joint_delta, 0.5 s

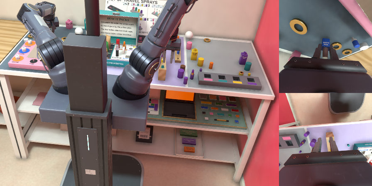R joints 37 7 22 128 148 -45 -172, 310 -309 926, 0 0 -100, 0 100 0, 26. L joints 34 70 39 43 -71 53 33, 705 463 823, 36 20 -91, -49 87 0, 26. Torso joints 512. Base. Camera -1074 -245 1749, 79 4 -61, 9 -100 5

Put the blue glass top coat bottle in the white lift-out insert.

R500499501499502498499500 L493349527750473524637494 T499 B500500500
